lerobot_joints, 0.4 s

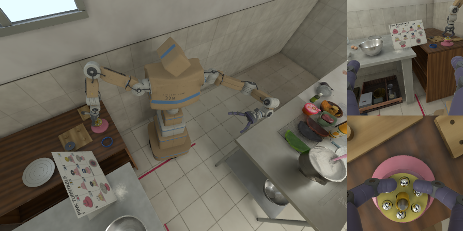R joints 26 128 -86 120 -30 -12 -83, 36 -678 76, -6 -35 -93, -99 16 0, 20, tips 0 -18 130, 0 18 131. L joints 84 59 -58 63 -84 69 114, 435 292 368, 8 -99 -7, -100 -7 -5, 126, tips 0 75 146, 0 -74 147. Torso joints 499. Base. Camera 786 -300 1235, -48 20 -85, 27 96 7
{"right_j1.pos": 26.0, "right_j2.pos": 128.4, "right_j3.pos": -86.5, "right_j4.pos": 119.6, "right_j5.pos": -30.3, "right_j6.pos": -12.2, "right_j7.pos": -82.9, "right_grip.pos": 16, "right_thumb_x.pos": 0.0, "right_thumb_y.pos": -18.5, "right_thumb_z.pos": 130.2, "right_index_x.pos": 0.0, "right_index_y.pos": 17.7, "right_index_z.pos": 130.7, "left_j1.pos": 83.7, "left_j2.pos": 58.8, "left_j3.pos": -57.6, "left_j4.pos": 62.6, "left_j5.pos": -83.9, "left_j6.pos": 68.5, "left_j7.pos": 114.0, "left_grip.pos": 100, "left_thumb_x.pos": 0.0, "left_thumb_y.pos": 74.5, "left_thumb_z.pos": 146.0, "left_index_x.pos": 0.0, "left_index_y.pos": -74.1, "left_index_z.pos": 146.5, "t1.pos": 498.9, "forward.pos": 0.0, "left.pos": 0.0, "turn_left.pos": 0.0}

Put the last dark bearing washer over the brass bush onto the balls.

{"right_j1.pos": 25.4, "right_j2.pos": 131.4, "right_j3.pos": -84.2, "right_j4.pos": 120.2, "right_j5.pos": -31.4, "right_j6.pos": -9.7, "right_j7.pos": -83.6, "right_grip.pos": 16, "right_thumb_x.pos": 0.0, "right_thumb_y.pos": -18.3, "right_thumb_z.pos": 130.2, "right_index_x.pos": 0.0, "right_index_y.pos": 17.6, "right_index_z.pos": 130.7, "left_j1.pos": 83.7, "left_j2.pos": 58.8, "left_j3.pos": -57.6, "left_j4.pos": 62.5, "left_j5.pos": -83.9, "left_j6.pos": 68.5, "left_j7.pos": 114.0, "left_grip.pos": 100, "left_thumb_x.pos": 0.0, "left_thumb_y.pos": 74.6, "left_thumb_z.pos": 146.0, "left_index_x.pos": 0.0, "left_index_y.pos": -74.1, "left_index_z.pos": 146.5, "t1.pos": 498.9, "forward.pos": 0.1, "left.pos": 0.2, "turn_left.pos": 0.0}
